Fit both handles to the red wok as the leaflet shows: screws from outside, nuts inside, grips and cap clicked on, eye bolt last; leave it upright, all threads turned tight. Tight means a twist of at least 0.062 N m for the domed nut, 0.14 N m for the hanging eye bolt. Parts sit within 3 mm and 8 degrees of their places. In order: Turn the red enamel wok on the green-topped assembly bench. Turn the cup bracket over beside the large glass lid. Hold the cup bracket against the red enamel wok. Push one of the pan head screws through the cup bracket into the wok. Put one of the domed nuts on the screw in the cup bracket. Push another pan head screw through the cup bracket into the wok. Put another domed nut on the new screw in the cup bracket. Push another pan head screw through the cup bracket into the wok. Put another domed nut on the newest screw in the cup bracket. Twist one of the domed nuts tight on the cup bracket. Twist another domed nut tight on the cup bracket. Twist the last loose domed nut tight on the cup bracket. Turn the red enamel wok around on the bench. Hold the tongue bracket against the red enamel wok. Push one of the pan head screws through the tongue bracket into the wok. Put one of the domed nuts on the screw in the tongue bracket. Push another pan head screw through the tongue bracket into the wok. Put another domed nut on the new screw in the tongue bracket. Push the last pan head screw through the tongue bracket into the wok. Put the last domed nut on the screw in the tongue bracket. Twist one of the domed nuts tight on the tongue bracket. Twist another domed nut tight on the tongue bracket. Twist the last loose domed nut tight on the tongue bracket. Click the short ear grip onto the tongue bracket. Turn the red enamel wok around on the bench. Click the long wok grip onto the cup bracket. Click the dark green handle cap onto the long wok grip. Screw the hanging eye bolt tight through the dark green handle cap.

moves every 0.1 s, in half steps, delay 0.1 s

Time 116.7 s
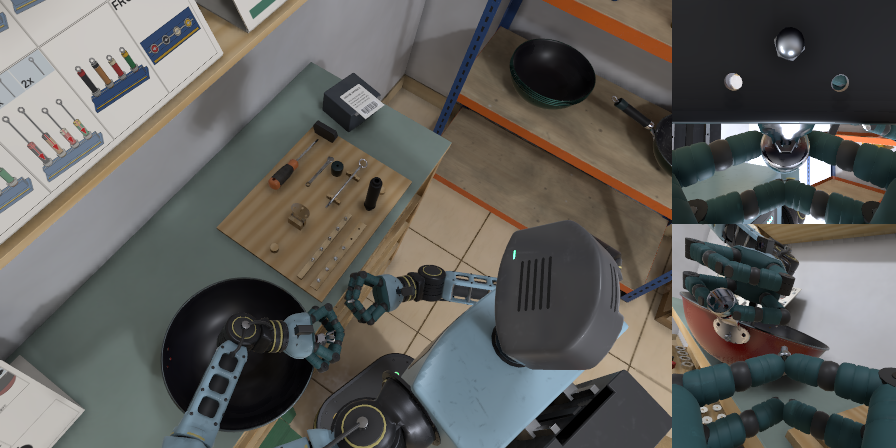C561 R526750338407477473482464592000t519493609i519508609m481506610r481493613e650741338 L523741317591539512487500599020t519518608i519482608m481496607r481505607e461689242

R462518453491508511500e450514448
R456524454e450512468
R454526454e450512476
R455528456500500500500 Lt500488492
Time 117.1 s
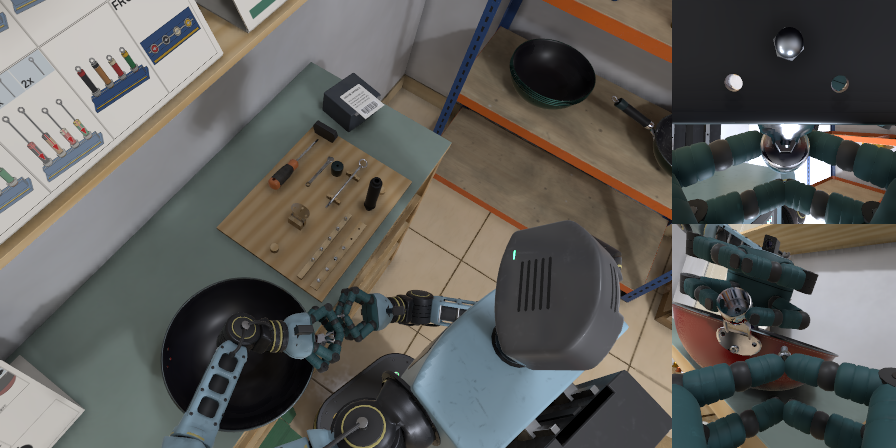C561 R520753330407468479490468594000t519493609i519508609m481506610r481493613e642744326 L523741317591539512487500599020t519518608i519482608m481496607r481505607e461689242

R461524461
R470518470
R484510481
R493504491
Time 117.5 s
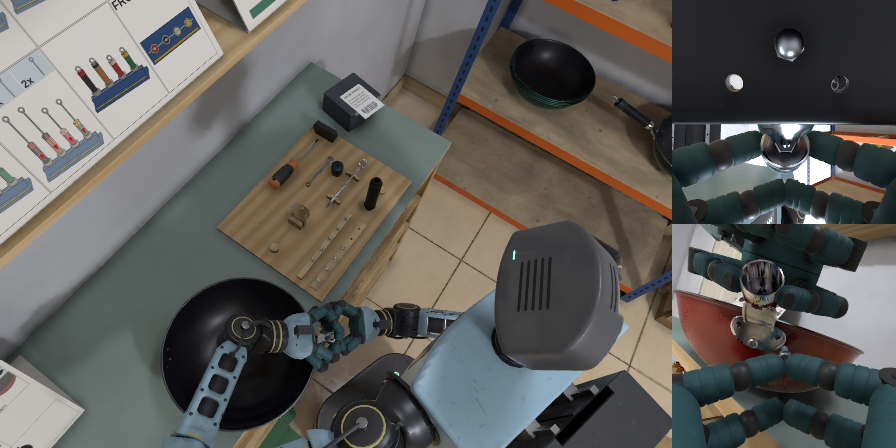C561 R513757324407468479490468594000t519493609i519508609m481506610r481493613e634745322 L523741317591539512487500599020t519518608i519482608m481496607r481505607e461689242

hold
hold
hold
R500498498
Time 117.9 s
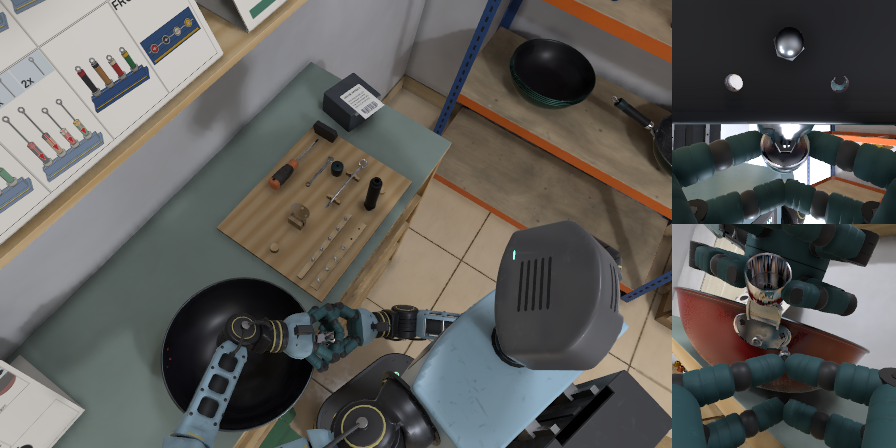C561 R512758324407469479490468594000t519493609i519508609m481506610r481493613e633745322 L523741317591539512487500599020t519518608i519482608m481496607r481505607e461689242

R496494496
R489490493500498500500
R485488493
R485488493
R484492495
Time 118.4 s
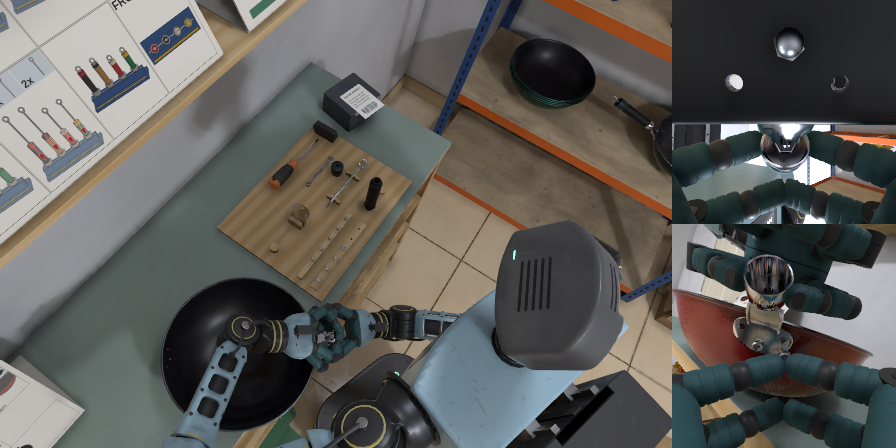C561 R511757323407469479489468594000t519493609i519508609m481506610r481493613e632746322 L523741317591539512487500599020t519518608i519482608m481496607r481505607e461689242

R488496497
hold
hold
R500498498
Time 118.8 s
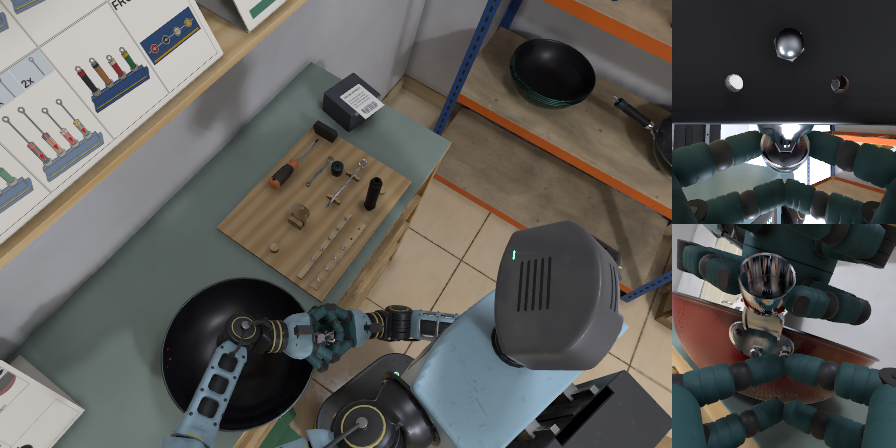C561 R508756322407469478489468594000t519493609i519508609m481506610r481493613e630746322 L523741317591539512487500599020t519518608i519482608m481496607r481505607e461689242

hold
hold
hold
hold
